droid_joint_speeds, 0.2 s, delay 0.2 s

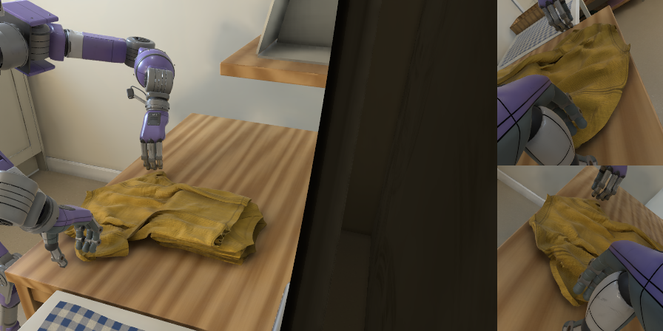R joints 101 40 -55 54 101 -90 -82, 596 -261 42, 0 0 -100, -2 100 0, 35, tips 15 22 124, 21 72 125, 4 71 125, -12 72 122. L joints 104 53 -78 104 90 -54 -20, 521 120 41, 0 0 -100, -40 92 0, 35, tips 15 -22 124, 21 -72 125, 4 -72 125, -13 -73 122. Torso joints 324. Base. Camera 1136 -702 592, -32 81 -49, 92 38 3

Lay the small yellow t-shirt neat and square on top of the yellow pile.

[-0.01, -0.06, 0.00, 0.06, -0.03, 0.05, 0.09, 0.66, 0.000, -0.011, 0.003, 0.000, 0.000, 0.000, 0.000, 0.000, 0.000, 0.000, 0.000, 0.000, 0.01, -0.18, 0.02, -0.22, 0.14, -0.08, -0.29, 0.67, 0.000, 0.000, 0.000, 0.000, 0.000, 0.000, 0.000, 0.000, 0.000, 0.000, 0.000, 0.000, 0.000, 0.000, 0.000, 0.00]
